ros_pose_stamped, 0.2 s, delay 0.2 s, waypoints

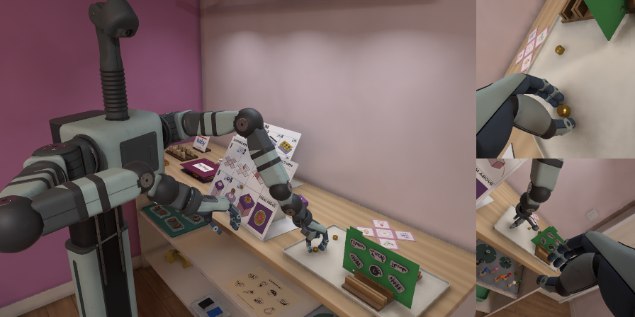R 439 -43 238, 22 26 -94, 61 72 34, 25, tips 13 21 104, 18 58 105, 3 58 105, -10 58 102. L 585 302 16, 1 0 -100, -64 -77 0, 29, tips 13 -19 104, 20 -60 105, 5 -60 105, -8 -34 56. Base. Camera 826 -691 690, -45 83 -34, 88 48 0
right_pose: {position: {x: 0.4394, y: -0.0431, z: 0.2377}, orientation: {x: 0.337, y: 0.926, z: 0.162, w: 0.058}}
right_gripper: {position: 0.0247}
right_thumb: {thumb_x: 0.0128, thumb_y: 0.0207, thumb_z: 0.1044}
right_index: {index_x: 0.0176, index_y: 0.0578, index_z: 0.1051}
right_middle: {middle_x: 0.0031, middle_y: 0.0583, middle_z: 0.1050}
right_ring: {ring_x: -0.0102, ring_y: 0.0583, ring_z: 0.1024}
left_pose: {position: {x: 0.5854, y: 0.3022, z: 0.0163}, orientation: {x: -0.940, y: 0.340, z: -0.002, w: 0.001}}
left_gripper: {position: 0.0287}
left_thumb: {thumb_x: 0.0126, thumb_y: -0.0186, thumb_z: 0.1045}
left_index: {index_x: 0.0197, index_y: -0.0599, index_z: 0.1051}
left_middle: {middle_x: 0.0052, middle_y: -0.0599, middle_z: 0.1055}
left_ring: {ring_x: -0.0085, ring_y: -0.0341, ring_z: 0.0557}
base: {forward: 0.0000, left: 0.0000, turn_left: 0.000}

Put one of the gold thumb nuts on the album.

right_pose: {position: {x: 0.4394, y: -0.0426, z: 0.2377}, orientation: {x: 0.338, y: 0.925, z: 0.161, w: 0.056}}
right_gripper: {position: 0.0260}
right_thumb: {thumb_x: 0.0131, thumb_y: 0.0212, thumb_z: 0.1047}
right_index: {index_x: 0.0176, index_y: 0.0584, index_z: 0.1050}
right_middle: {middle_x: 0.0032, middle_y: 0.0583, middle_z: 0.1050}
right_ring: {ring_x: -0.0102, ring_y: 0.0577, ring_z: 0.1023}
left_pose: {position: {x: 0.5858, y: 0.3020, z: 0.0157}, orientation: {x: -0.940, y: 0.340, z: -0.009, w: 0.006}}
left_gripper: {position: 0.0170}
left_thumb: {thumb_x: 0.0126, thumb_y: -0.0271, thumb_z: 0.1055}
left_index: {index_x: 0.0177, index_y: -0.0559, index_z: 0.1061}
left_middle: {middle_x: 0.0032, middle_y: -0.0559, middle_z: 0.1064}
left_ring: {ring_x: -0.0077, ring_y: -0.0341, ring_z: 0.0553}
base: {forward: -0.0001, left: 0.0000, turn_left: 0.000}
